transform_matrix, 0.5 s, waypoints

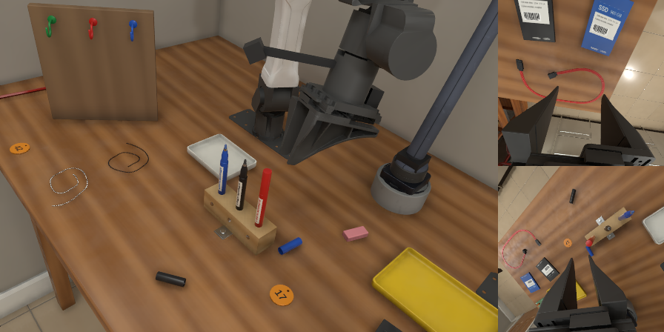R 282 -62 190, 31 3 -95, -43 -89 -17, 27. L 399 292 111, 5 -2 -100, 1 100 -2, 75. Camera 649 214 519, -57 -54 -62, -74 67 10
right matrix: 0.849 -0.426 0.313 0.282 -0.459 -0.888 0.035 -0.062 0.263 -0.173 -0.949 0.190; gripper: 0.027
left matrix: -0.999 0.010 0.053 0.399 0.009 1.000 -0.017 0.292 -0.053 -0.017 -0.998 0.111; gripper: 0.075

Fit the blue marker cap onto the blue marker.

right matrix: 0.950 -0.155 0.271 0.256 -0.149 -0.988 -0.041 -0.036 0.274 -0.001 -0.962 0.109
